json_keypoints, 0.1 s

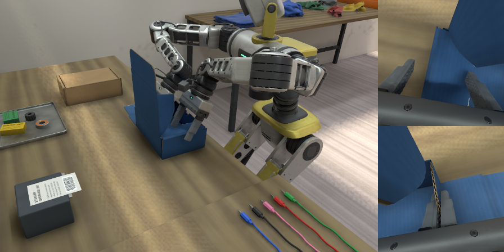R 441 -125 38, 69 5 -72, 7 -100 0, 3. L 394 93 83, 51 5 -86, 7 -100 -2, 86. Base. Camera 731 883 607, -36 -78 -51, -91 41 1
{"right": {"points": [357.4, -130.8, 124.0, 439.9, -113.4, 37.8, 441.6, -136.3, 37.9]}, "left": {"points": [333.0, 86.6, 186.5, 397.9, 39.8, 82.6, 390.5, 145.4, 84.3]}, "base": [0.0, 0.0, 0.000]}

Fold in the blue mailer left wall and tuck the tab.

{"right": {"points": [358.6, -130.4, 112.7, 437.7, -113.7, 23.5, 439.5, -133.7, 23.6]}, "left": {"points": [334.4, 88.0, 177.4, 398.7, 41.4, 73.1, 391.4, 146.9, 75.1]}}
